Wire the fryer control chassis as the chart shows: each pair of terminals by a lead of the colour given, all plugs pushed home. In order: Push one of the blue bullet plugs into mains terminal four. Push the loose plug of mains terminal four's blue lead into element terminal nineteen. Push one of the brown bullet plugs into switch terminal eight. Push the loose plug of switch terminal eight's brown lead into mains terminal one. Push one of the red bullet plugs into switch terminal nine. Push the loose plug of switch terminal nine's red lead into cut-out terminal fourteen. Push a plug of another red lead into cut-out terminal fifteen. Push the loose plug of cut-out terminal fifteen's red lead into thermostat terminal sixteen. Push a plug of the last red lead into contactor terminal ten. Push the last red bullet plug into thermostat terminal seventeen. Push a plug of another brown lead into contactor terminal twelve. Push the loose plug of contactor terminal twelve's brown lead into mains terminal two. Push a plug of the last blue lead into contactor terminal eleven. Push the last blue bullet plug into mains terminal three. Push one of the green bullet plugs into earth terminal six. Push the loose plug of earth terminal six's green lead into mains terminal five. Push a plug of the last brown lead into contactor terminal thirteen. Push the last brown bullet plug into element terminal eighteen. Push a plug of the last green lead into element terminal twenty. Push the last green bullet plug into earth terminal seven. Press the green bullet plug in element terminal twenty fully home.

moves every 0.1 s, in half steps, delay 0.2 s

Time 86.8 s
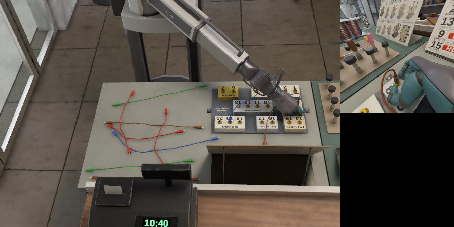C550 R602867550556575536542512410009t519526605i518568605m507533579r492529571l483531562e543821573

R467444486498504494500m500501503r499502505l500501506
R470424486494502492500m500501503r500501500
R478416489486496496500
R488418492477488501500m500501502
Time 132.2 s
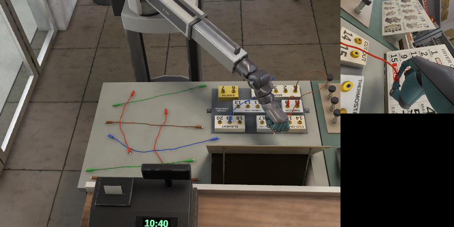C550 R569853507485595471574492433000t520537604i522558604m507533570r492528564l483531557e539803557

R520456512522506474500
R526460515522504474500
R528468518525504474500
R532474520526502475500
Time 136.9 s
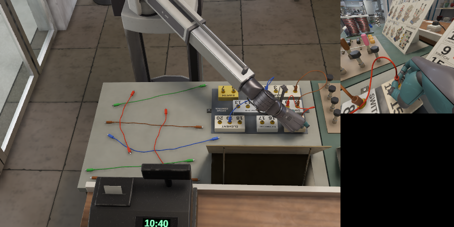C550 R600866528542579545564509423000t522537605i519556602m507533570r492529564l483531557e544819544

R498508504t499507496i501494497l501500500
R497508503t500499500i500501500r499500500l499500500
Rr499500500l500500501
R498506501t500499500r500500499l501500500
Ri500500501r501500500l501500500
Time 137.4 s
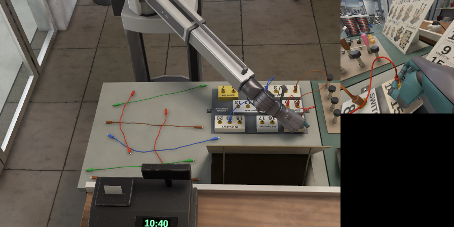C550 R600866528542579545564509423000t523536605i519558602m507533570r492528564l482531557e544819544

Rt499497500i499502501
Rt497493500i498507502m500500504r500500503l500500502
R497500500t496491500i498510503m500501507r499499505l500500508
Rt497496499i499507502m499502512r499502508l500501510
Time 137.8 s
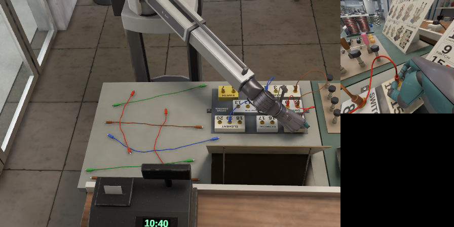C550 R600867528542579545564510424000t523533605i519560603m507533570r492528565l483531557e544819544

R495494497t498500499i500502501r499501506l500500505
R487482490499502498500t498499499i500502500m500502506r500501503l500500505
R476464481497504497500m500501503r500501503l500500505
R472438476493506495500t499498500m500501503r500501503l500501505
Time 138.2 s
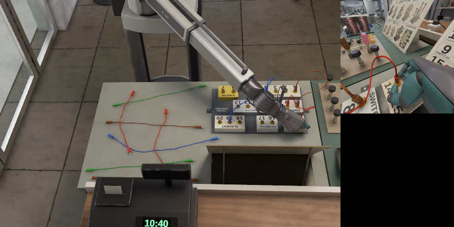C550 R600866528542579545564510424009t519527604i518568605m506534581r492529573l482531565e544819544

R475418479489504493500m500501503r500501502l500501502
R481406487484496493500m500501503r500501501l500501502
R487400490476488494500m500501502r500501501
R480400491471484496500
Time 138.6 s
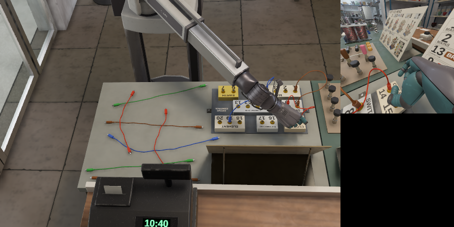C550 R595854524546580539561503421012t517526604i518570605m506535585r492531577l482532569e538809544

R464410488469484497500
R437446480470486499500
R410484470473490502500
R398504465473490505500
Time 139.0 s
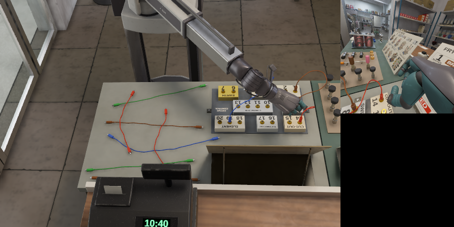C550 R589831520545586525570483431013t517525604i518570605m506536587r492532578l482532570e532792545

R398508465472490507500
R399508466471490509500
R399508466471488509500
R399506466469488510500
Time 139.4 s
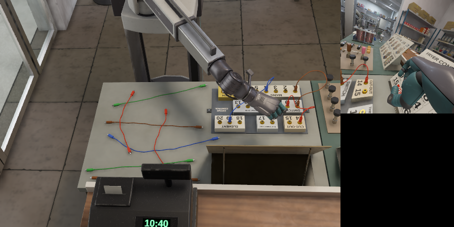C550 R567832513540591509576473441013t517525604i518570605m506536587r492532578l482532570e514791544

R399506466468488511500
R398508468467488514500
R398508468467488514500
R399508466467488514500
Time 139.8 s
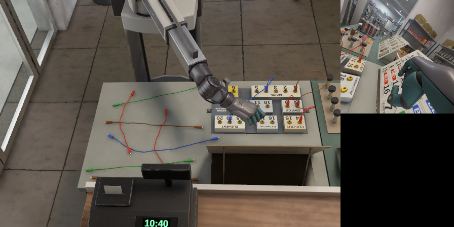C550 R544833505533594489583466456013t517525604i518570605m506536587r492532578l482532570e496792542

R401508468467490514500
R399508466467490517500
R399506466467490517500
R399506466467490517500
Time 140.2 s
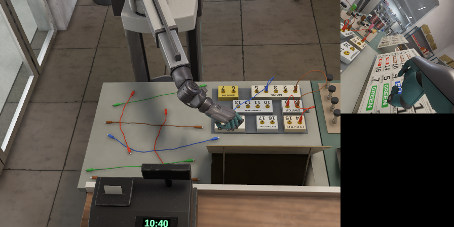C550 R522835497525591468590466473013t517525604i518570605m506536587r492532578l482532570e479794541

R399508469470490517500
R401508468470492517500
R399508466470492517500
R398508468471494519500
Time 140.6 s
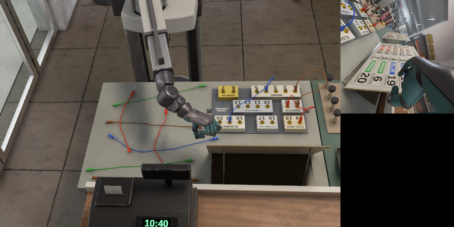C550 R499836489517584448595473488013t517525604i518570605m506536587r492532578l482532570e462796540

R398510468474496519500
R401514468477496519500
R402522469478496518500
R412540472483496517500
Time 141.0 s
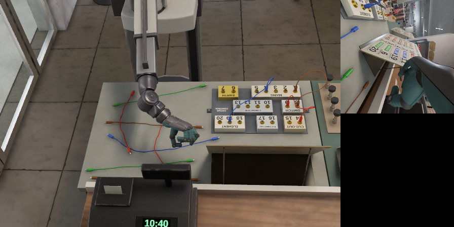C550 R477838482510573432599484497013t517525604i518570605m506536587r492532578l482532570e446798539

R426560476487496516500
R450572484492494512500
R471576490496492511500
R485564494
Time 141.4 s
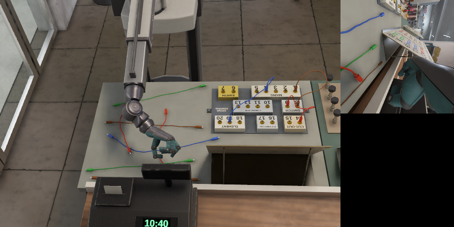C550 R459848476505565424600496503013t517525604i518570605m506536587r492532578l482532570e432806535

R493546498503498503500
R497524500
hold
hold
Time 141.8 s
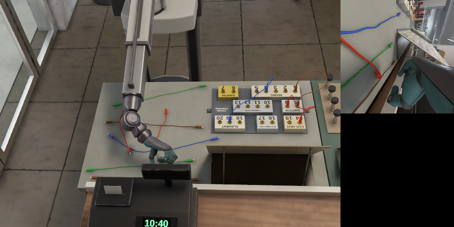C550 R456861475505565424600500506013t517525604i518570605m506536587r492532578l482532570e429817533

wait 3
R500500500
hold
R498500501
R498500501
hold
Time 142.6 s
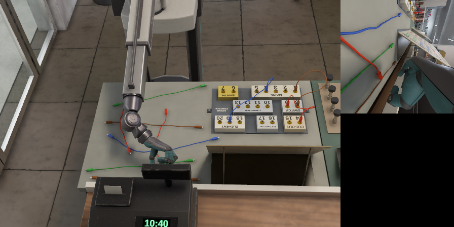C550 R457861475504565424600500506013t517525604i518570605m506536587r492532578l482532570e429818533

R499502498t500502500i500499500
R499512498i500498500
R500524497t500508498i501491497m500499497r500499497l501500498
R500538497t500502500i500498500m500501500r500500499l500500501
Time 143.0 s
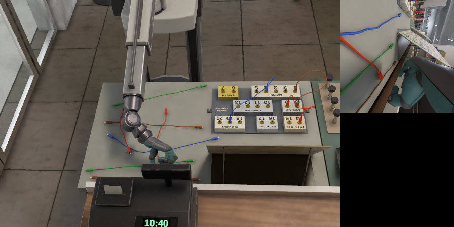C550 R457861475505565424600500506012t517526604i518569605m506536587r492532578l482532570e429818533

R500546500t501506499i501494498m500500499r500499498l501500500
R500542500t500498501i499503501m500501502r500500501l500501502
R499534498
R499526498
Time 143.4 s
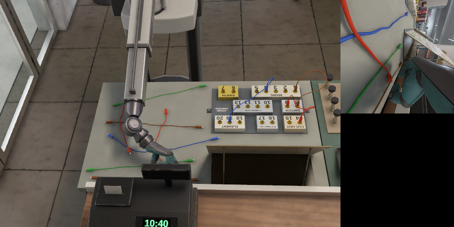C550 R457870475505565424600500506003t518532603i518563604m507536586r492531577l482532569e430825532

R499514498i500501501
R498506501
R498502501
hold
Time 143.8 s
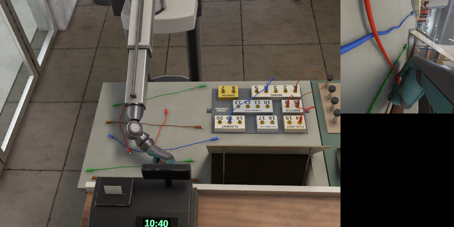C550 R457874475505565424600500506008t517529604i518567605m507537587r492531579l482533571e430830532

hold
R499504498t500503500i500497499
R499506498503500500500t500505500i501495499
R497506500504500502500
R497506500
R497506500503500500500i500496499
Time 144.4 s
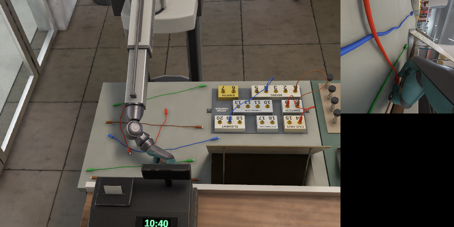C550 R457874475505565424600500506005t517531604i518566605m507537587r492531579l482533571e430830531

Rt500501500i501496499
R496506498504498502500t500502500i501496499
Rt500503500
R496506498501500502500i500496500
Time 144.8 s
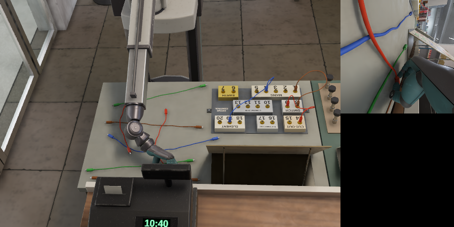C550 R457874475505567426600500506002t517534604i518564605m507537587r492531579l482533571e430829531

Rt500502500
Rt500502500i500496500
Ri501495499
Rt500498500i500499500
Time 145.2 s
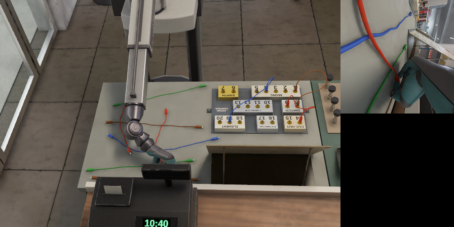C550 R457874475505568427600500506000t517537604i518563605m507537587r492531579l482533571e430829530

R497506497501500502500t501502498i501495498m500499498r500499498l501499499
R497506497503500500500t502507495i502492495m500498496r500499496l501499496
Rt501510494i502489494m500498496l502499496
Rt501508495m500498496r500499496l502499496
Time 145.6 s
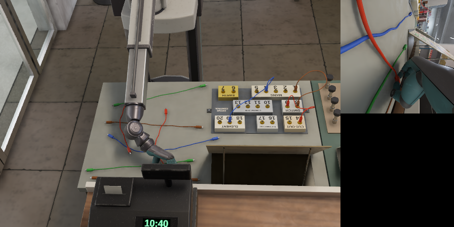C550 R457874475504568427600500506000t517537604i518562604m507536587r492531578l482532570e430829530

Rt501509496m500498496r500499496l502499496
Rm500498496r500499496l501499496
R496502501t501509495i502490496m500499496r500499496l501499496
R497484505m500499496r500499496l500500497
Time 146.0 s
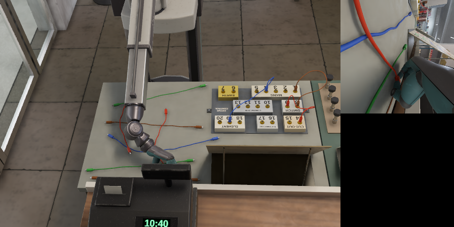C550 R457875475505569428600500506000t517538603i519560603m507534581r492530574l484531565e430829530

R497462513499502498500m500499496r500499496l500500497
R500438526501508494500t501506496i501494497m500499496r500499496
R501420536504512492500t501504498i500497499m500499496r500499496l500500498
R502412540507514486500m500500496r500500496l500501498
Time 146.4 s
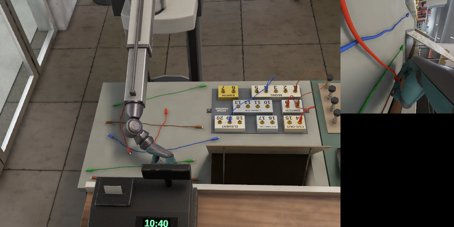C550 R457871476504569427600500506000t517538603i519559604m507532576r492529569l484530560e430825532

R503410544508514485500t501505497i500496497
R503410544510516484500t501507496i501494496m500501498
R503410544510518481500t501508496i501493496m500501498r500501498
R503410544512518480500t501509495i501492496r500501498
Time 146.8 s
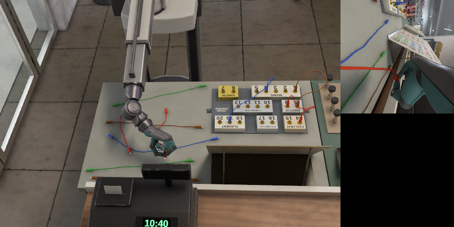C550 R458854484503571430600492496000t518537604i519560604m507532572r492528566l483531557e431809543

R503410544512518480500t502510494i502491495
R506410542511520478500
R509408539512520477500t502511494i502490494
R513408531511518475500
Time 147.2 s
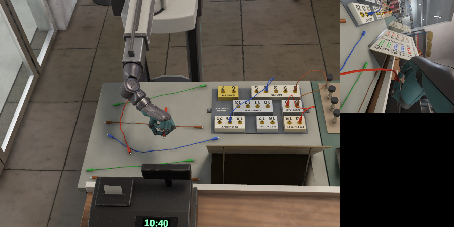C550 R459832496504577436595478480000t517538603i519559604m507533570r492529564l483531556e432793555

R518406522512516474500
R525404511512514474500
R531408503511514473500
R544432497515512472500
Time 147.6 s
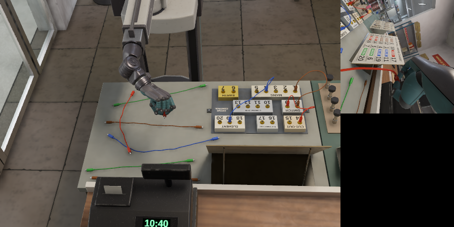C550 R462811504510582443586464464000t518538604i519559603m507533570r492529564l483531556e434778564

R556462492520508473500
R555506491525506477500
R546540490529506479500
R545552486530506480500
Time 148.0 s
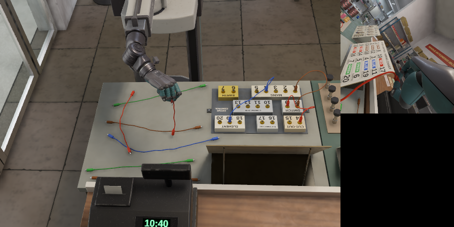C550 R473796504521585452574454451000t518538604i519559603m507533570r492529564l483531556e440767564

R553548482532506482500
R563536476530506480500
R573524468530506480500
R583510465530506480500t501512493i502491495
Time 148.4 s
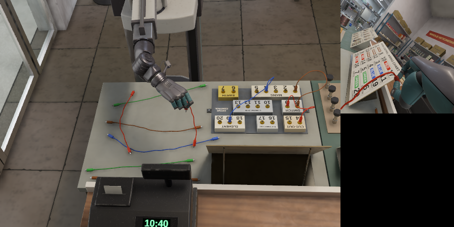C550 R485806502533590471564456437000t518538604i519559603m507533570r492529564l483531556e447773556

R587500464529508481500
R592496470529508481500
R596494475529506481500
R596494481526506484500
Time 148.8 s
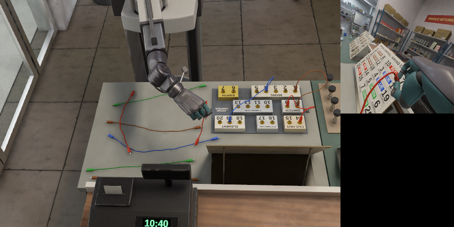C550 R501809496544589488556463426000t517538604i519559604m507533570r492529564l483531556e460776544

R592494486524504485500
R580494491520504486500
R566496492517504489500
R555496494514502491500t502510494i501492496r499500498
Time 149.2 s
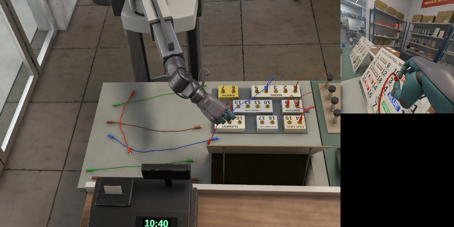C550 R525808492555583506547475416000t517538604i520559604m507533570r492529564l483531556e476775534

R546496493511502494500t502506496i500495498
R545496494509502495500t502505497i500496499
R543498496509500495500i500496498
R543500498510500497500
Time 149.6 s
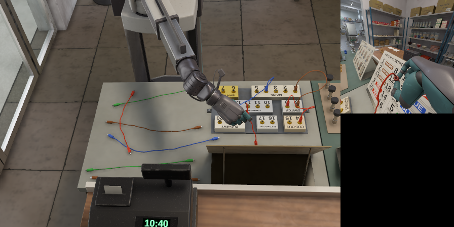C550 R538807490560579513544481412000t517538604i519559604m507533570r492529564l483531556e487775530

R541504500509500498500
R536510509506498498500
R527518520506498498500
R512524527506498501500
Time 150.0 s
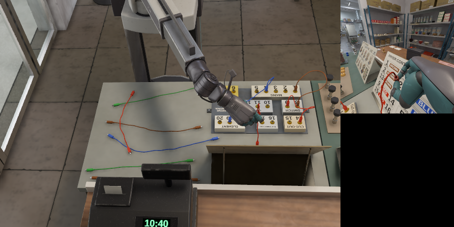C550 R548807490562576518543486411000t518538604i519560605m507533570r492529564l483531556e495775527

R500528531504498502500
R494528534504498502500
R494530534506498501500
R492534538506498501500
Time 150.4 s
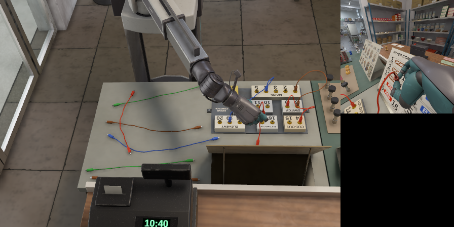C550 R553812495562575523545490411000t518538604i519560604m507533570r492529564l483531556e498779531

R492538543504498502500
R492546553505498503500
R497554562508496504500
R517556564509494505500
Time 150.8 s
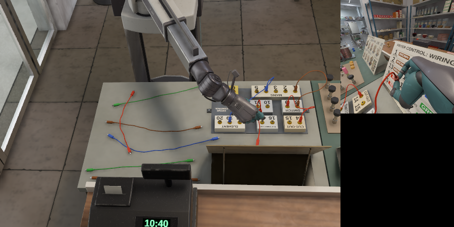C550 R552819503562574526546493411000t518538604i519560604m507533570r492529564l483531556e497785538

R541554559509490505500
R567542546507486502500t500507496i501494497
R585528534504486502500t500508495i501493496
R593522527501486502500t501509495i502492496
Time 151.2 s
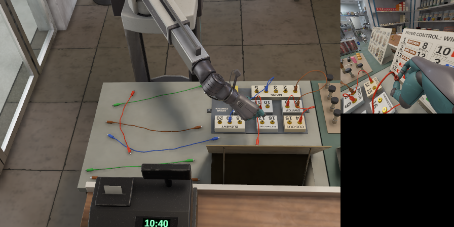C550 R556833519557575534550501413000t518538604i519560604m507533570r492529564l483531556e501794547

R590526527503486500500t502510494i502491495
R575540537505486503500t502511493i502490494
R555554548507488505500t502512493
R528568552508492504500
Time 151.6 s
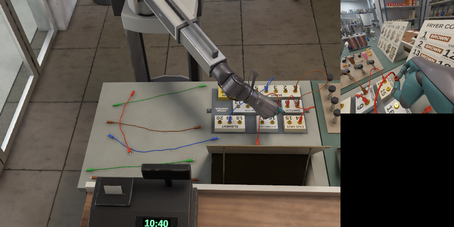C550 R576839526552574542559503419000t518538604i519559604m507533570r492529564l483531556e518799547

R509578545509496505500
R512564505507498505500t501511493i502491495
R521544469505500503500t501509494i501492496
R516522469t501508495i501494497
